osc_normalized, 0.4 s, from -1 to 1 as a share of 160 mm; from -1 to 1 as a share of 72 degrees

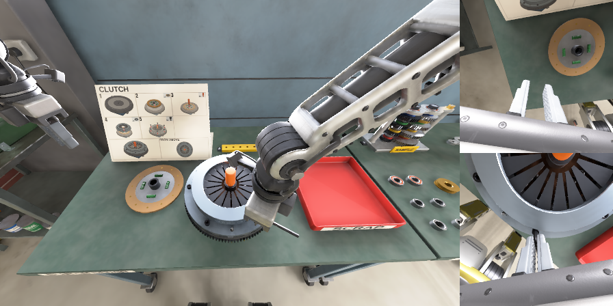R 268 -71 138, 0 0 -100, 87 -49 0, 5. L 419 420 233, -1 0 -100, -34 -94 1, 24. Base. Head 0 45. Camera 121 0 490, 71 0 -71, 0 -100 0

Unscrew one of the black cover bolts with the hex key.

[0.035, -0.002, 0.006, 0.007, 0.002, 0.701, 0.99, 0.000, 0.000, 0.000, 0.000, 0.000, 0.000, 0.57, 0.000, 0.000, 0.000, 0.000, 0.000]
